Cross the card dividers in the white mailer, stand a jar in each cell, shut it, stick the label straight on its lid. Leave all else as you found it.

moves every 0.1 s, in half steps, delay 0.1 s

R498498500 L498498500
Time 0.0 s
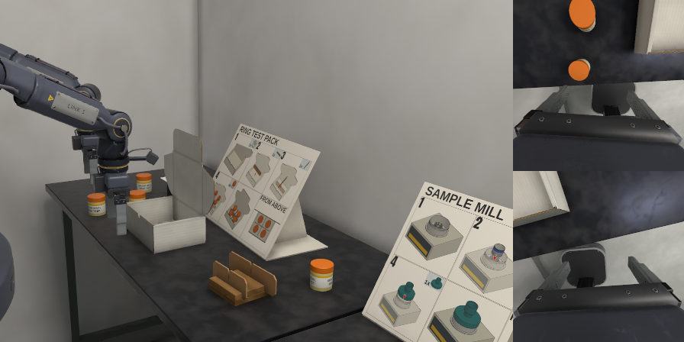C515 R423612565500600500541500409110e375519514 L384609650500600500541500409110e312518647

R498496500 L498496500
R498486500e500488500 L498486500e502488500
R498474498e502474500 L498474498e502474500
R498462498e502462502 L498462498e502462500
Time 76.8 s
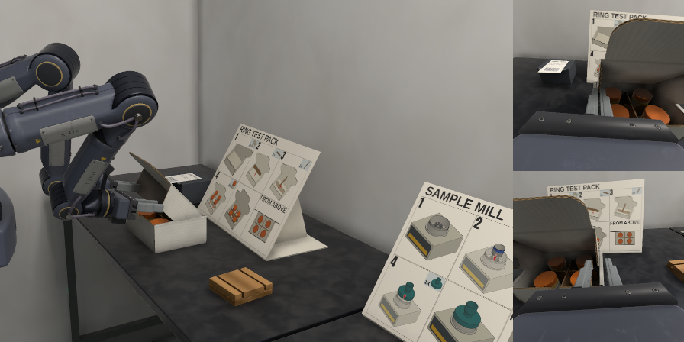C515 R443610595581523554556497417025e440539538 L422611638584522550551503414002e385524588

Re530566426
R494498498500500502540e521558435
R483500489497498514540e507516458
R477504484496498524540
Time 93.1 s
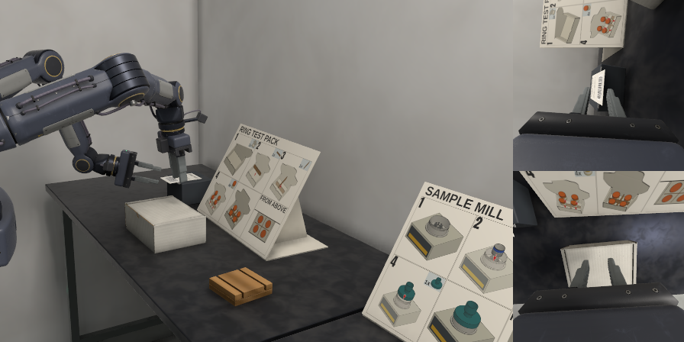C515 R451602629512599508554500416034e432527549 L427618694597524511478597486031e349532667

L520502502
hold
hold
L498498498500500500469
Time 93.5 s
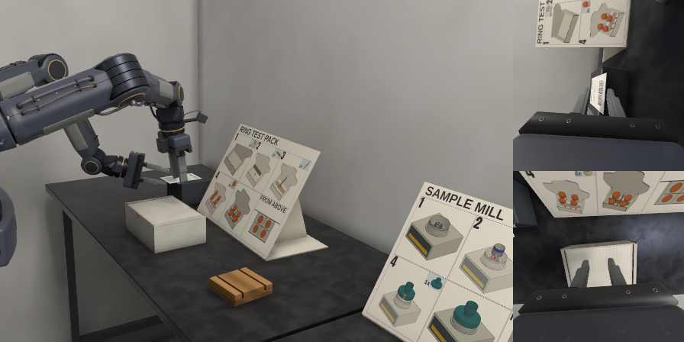C515 R451602629512599508554500416034e432527549 L432620694596524511478597486031e351534666

hold
hold
hold
hold
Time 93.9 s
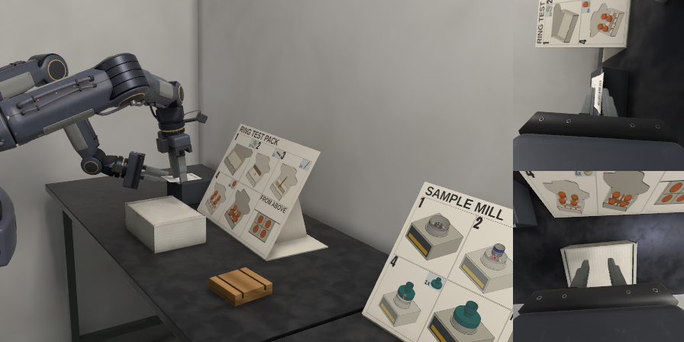C515 R451602629512599508554500416034e432527549 L432620694596524511478596486000e351534666

hold
hold
hold
L500476498
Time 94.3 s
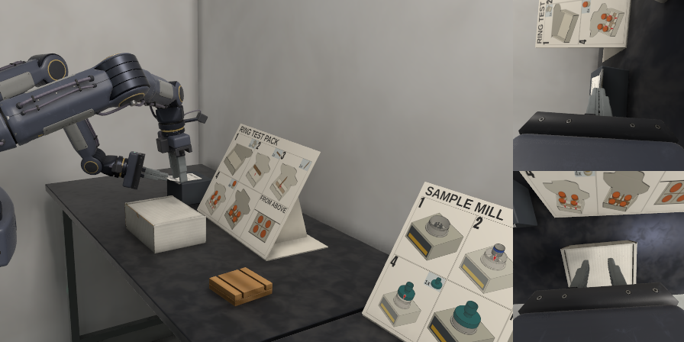C515 R451602629512599508554500416034e432527549 L432620694596524511478597486000e351534666

L500454498
L498438498
L496432496
L498440480
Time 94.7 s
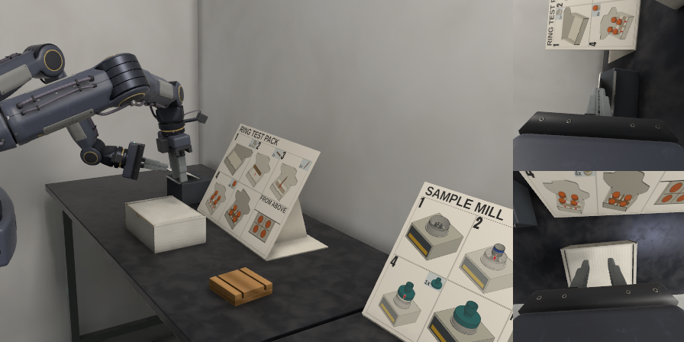C515 R451602629512599508554500416034e432527549 L432609694596524512478597486000e349524664

L495450458
L492472425
L487492401
L484502389e522482474
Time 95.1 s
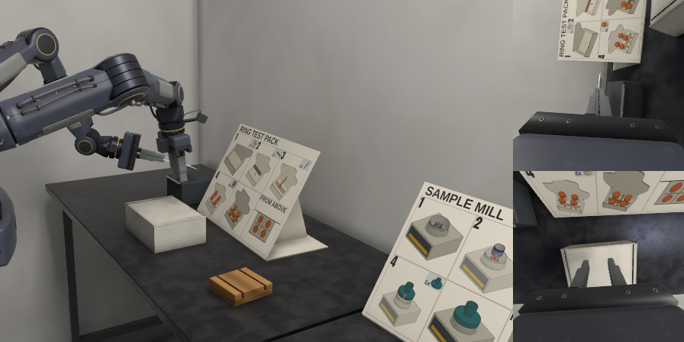C515 R451602629512599508554500416034e432527549 L430602681596524512478596486000e348515660

L482504386
L482504388
L482504386
L486500387
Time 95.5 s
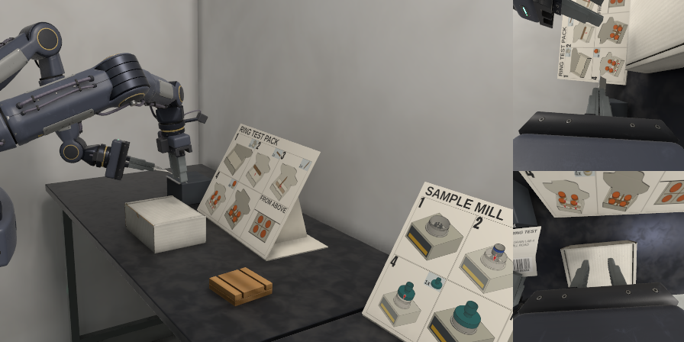C515 R451602629512599508554500416034e432527549 L426603657596524512478596486000e353513654

L490498387
L499498384
L508500388
L526504400
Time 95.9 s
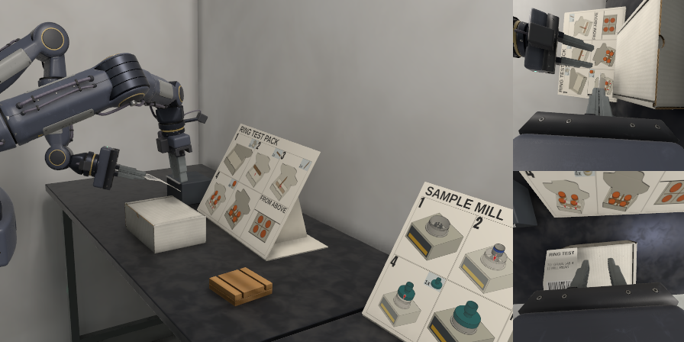C515 R451602629512599508554500416034e432527549 L426603633596524512478596486000e362514646

L539508413500500498500
L537508433
L525506456
L512502479500500500500
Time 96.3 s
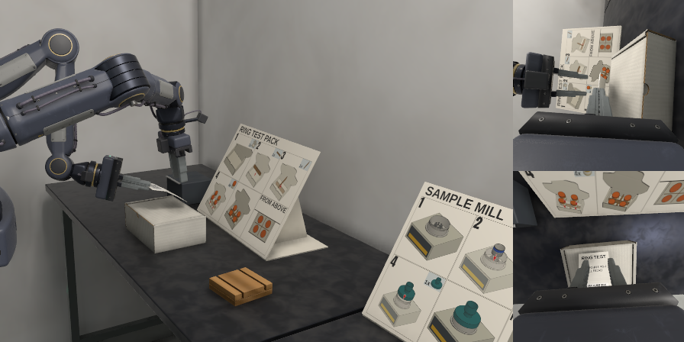C515 R451602629512599508554500416034e432527549 L433605619597523512479597486000e371518638

hold
hold
hold
L502508496500498500500
L505516492
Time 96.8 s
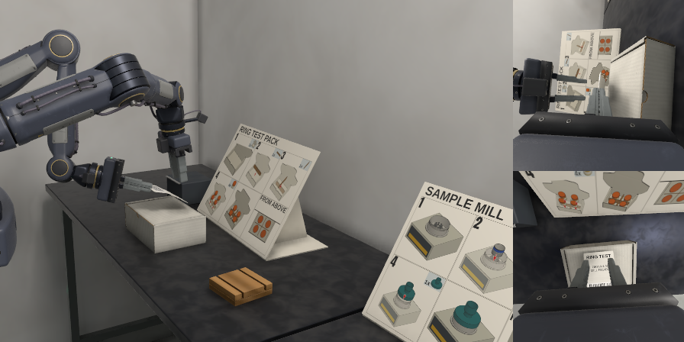C515 R451602629512599508554500416034e432527549 L434606618596523512478597486000e372519637

L503520490
R498502498 L497522492e512528503
R496516498 L494522494e510528505
R492534495 L492524495e510528503
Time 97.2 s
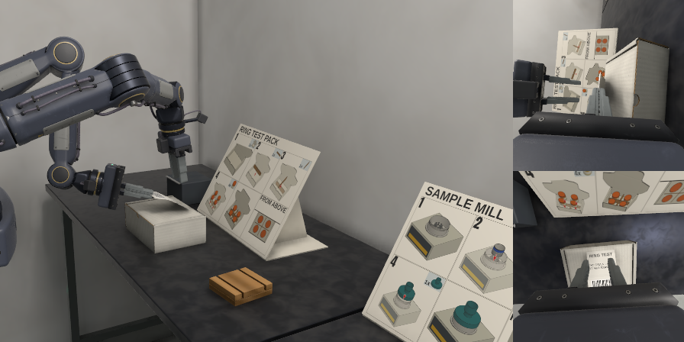C515 R451604629512599508554500416034e432527549 L434611616596523513478597486000e375524637

R489550491498498500500 L494522496e510526501
R489558491 L494520496
R491554491
R492538493
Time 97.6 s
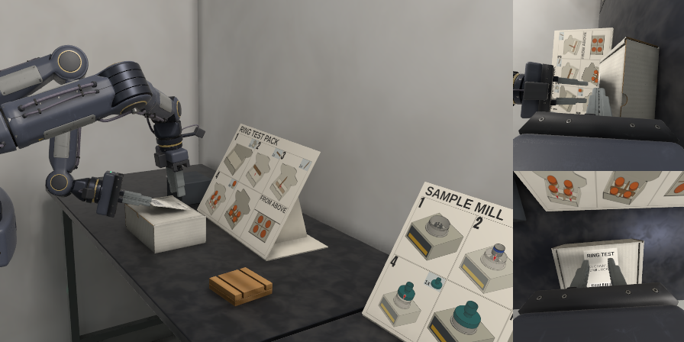C515 R449615628512599507555499416034e434532550 L433615616596523513478597486000e377528637

R494526496 L498498500
R498524498
R498524500
R498520500
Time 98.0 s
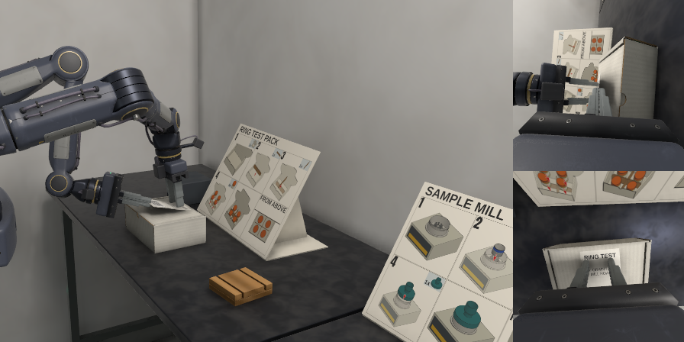C515 R449621627512599507555500416034e434535550 L433615616596523513478597486000e377528637

R498510500
R500506498
hold
hold
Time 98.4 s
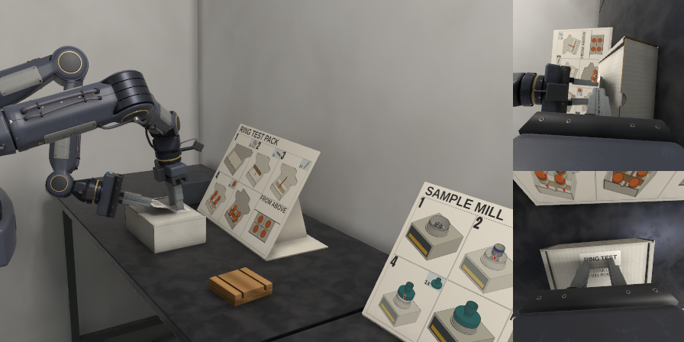C515 R449621627512599507555500416034e434535550 L433615616596524513478597486000e377528637

L496498498500500500513
hold
hold
hold
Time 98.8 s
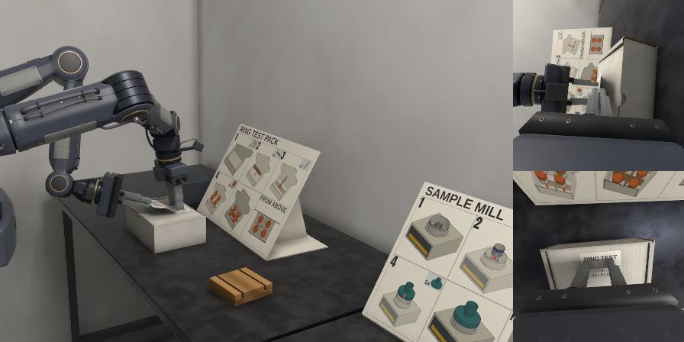C515 R449621627512599507555500416034e434535550 L433615616596524513478597486013e377528637

hold
hold
L496498498
L492496493
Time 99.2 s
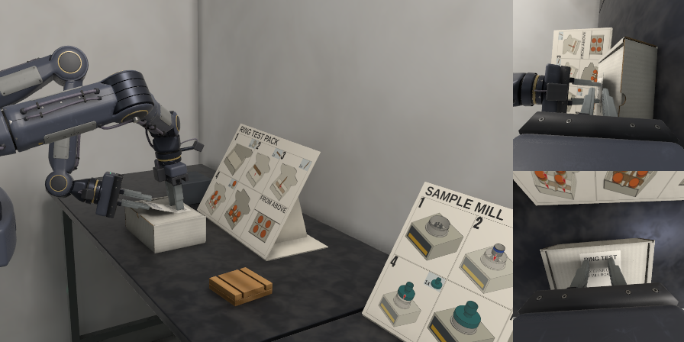C515 R449621627512599507555500416034e434535550 L433615616596524513478597486013e377528637

L487496491
L485494491
L487494491
L487494491
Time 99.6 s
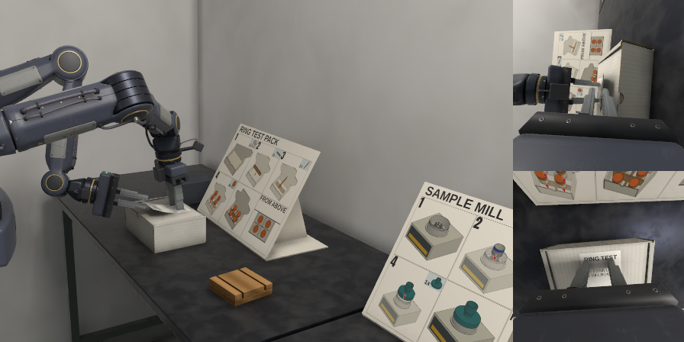C515 R449621627512599507555500416034e434535550 L430614614596524513478597486013e377528636

L487496491
L487496491
L490496493
hold
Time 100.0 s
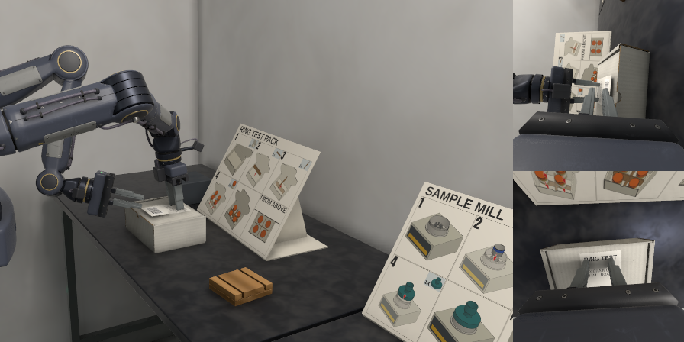C515 R449621627512599507555500416034e434535550 L428614613596524513478597486013e377528636

hold
hold
L482494499
R498502498 L464486501
R496488498 L448474518
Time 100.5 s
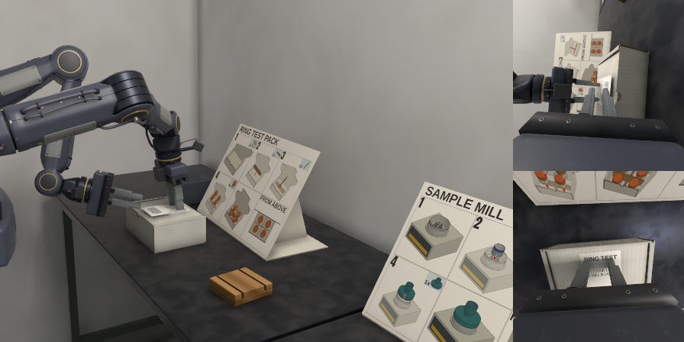C515 R449621627512599507555500416034e434535550 L427613612596524513478597486013e377528636

R492474493 L441464540
R473472482 L436456553e451456544
R456488473 L436454557
R460504473 L440456556
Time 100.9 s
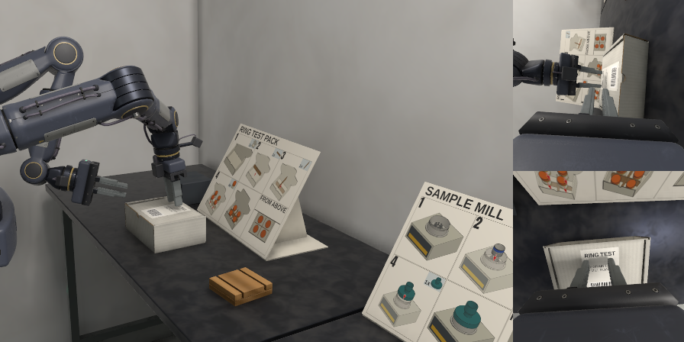C515 R445618625512599507555500416034e434530547 L414605621596524513478596486013e367518644

R473514480 L448462548
R487520489 L461470535
R494522496 L474480522
L487490511
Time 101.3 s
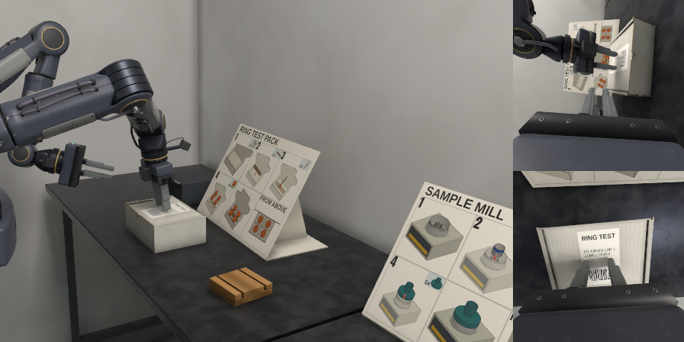C515 R440620622512599507555500416034e435530546 L404598630596524513478597486013e359512648

hold
R498488498
R492474493
R475474484
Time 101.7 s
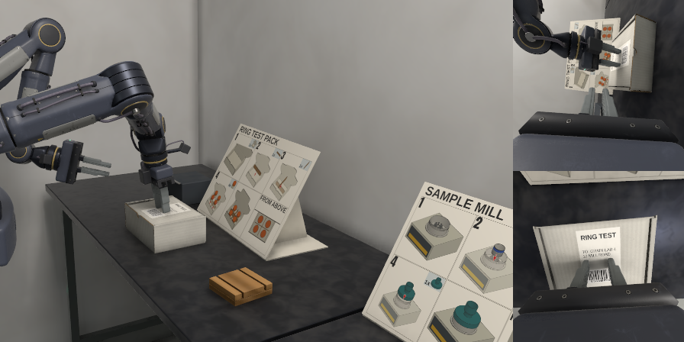C515 R440621622512599507555500416034e435529546 L403597632596524513478596486013e357510648

R458488473
R462504475
R473514482
R487520491
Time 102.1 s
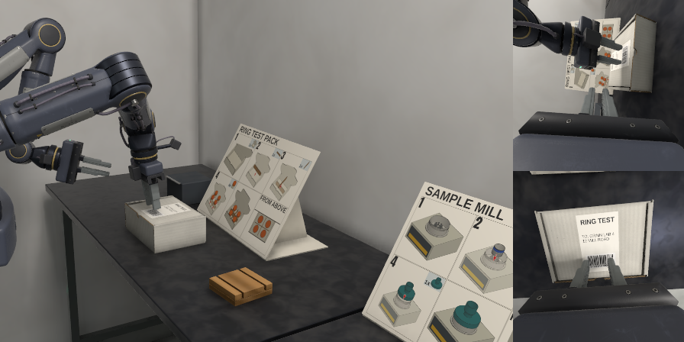C515 R433619618512599507555500416034e434526544 L403597631596524513478597486013e357510648

R494520496
R498514498
hold
hold
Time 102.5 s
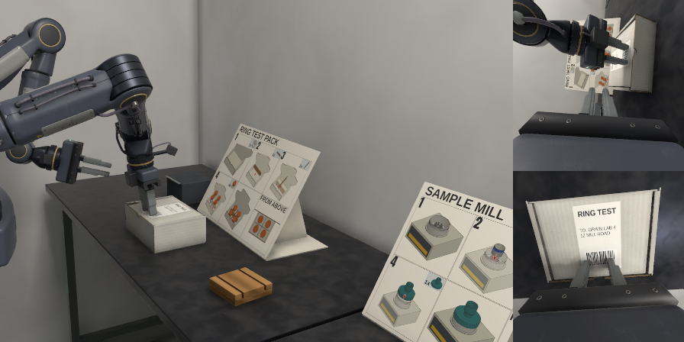C515 R432622617512599507555500416034e435527544 L403597632596524513478597486013e357510648

hold
R500482498 L498498498500500500540
R500458494500500500540 L498498498500500500540
R502434476500500500540 L498498498500500500540
R504426452500500500540 L498498498500500500540
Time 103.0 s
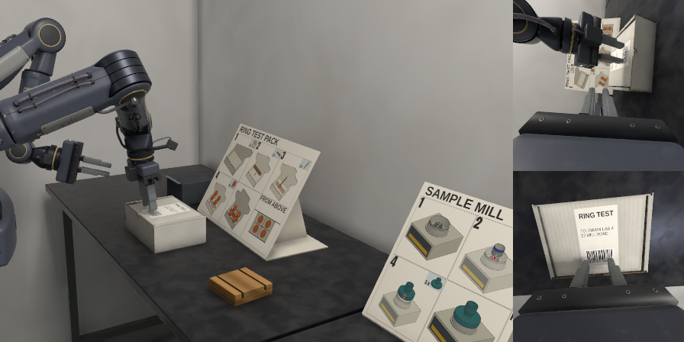C515 R432615615512599507555500416034e434522541 L403597632596524513478596485019e357510648

R508428426500500500540 L498498498500500500540
R509436412500500500540 L500498498500500500540
R509444412500500500540 L500500500502500500540
R508450420500500500540 L498500500502500500540
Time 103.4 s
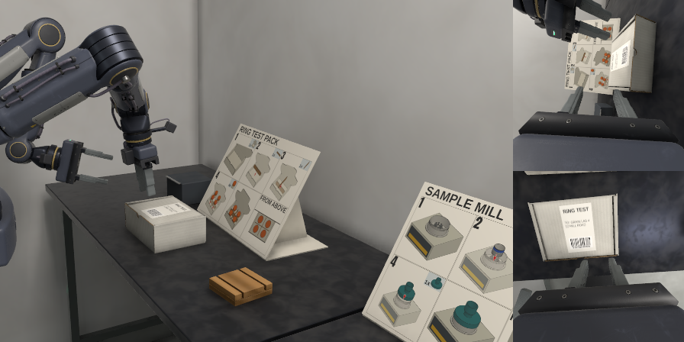C515 R434601599512599508555500416053e433510523 L403597631596524513478597486072e357510648

R507462438500500500540 L498498500500500500539
R505474456500500500540 L498498498
R502486480500500502535
hold
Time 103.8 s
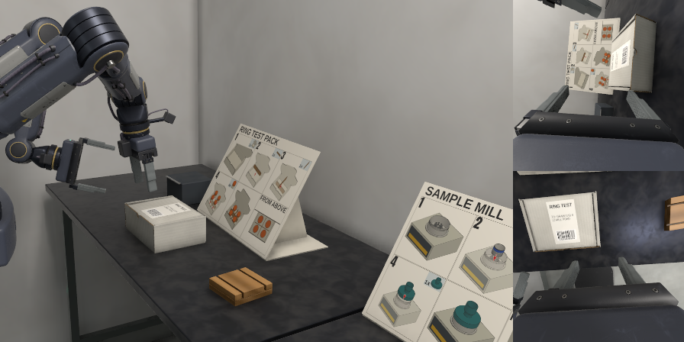C515 R436595589512599508555500416086e430505513 L403597631596524513478596486110e357510648

R498500500498500500500
hold
hold
R498498498
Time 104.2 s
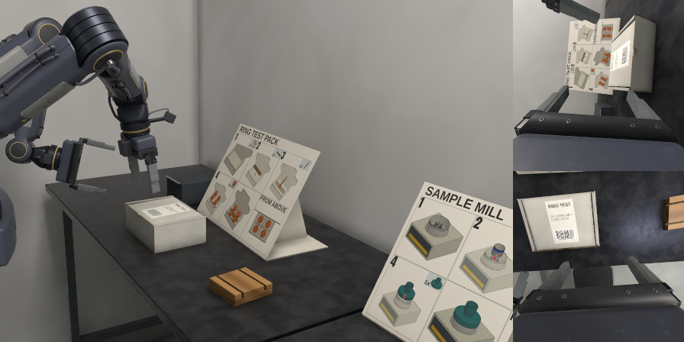C515 R436595589512599507555500416109e430505513 L403597631596524513478596486110e357510648

hold
hold
hold
hold
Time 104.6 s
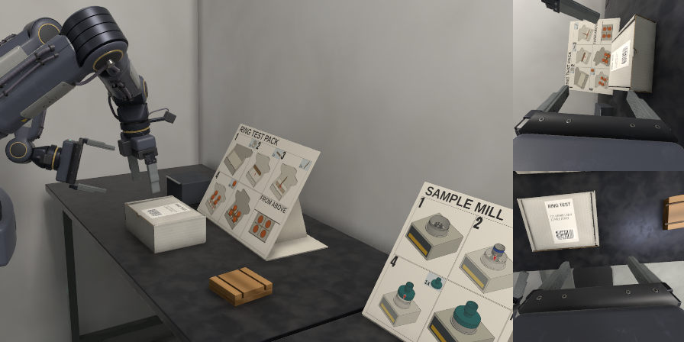C515 R436595589512599507555500416109e430505513 L403597631596524513478596486110e357510648

hold
hold
hold
hold
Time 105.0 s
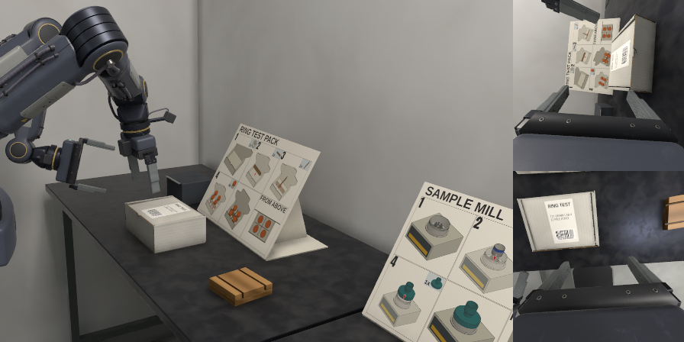C515 R436595589512599507555500416109e430505513 L403597631596524513478596486110e357510648

done
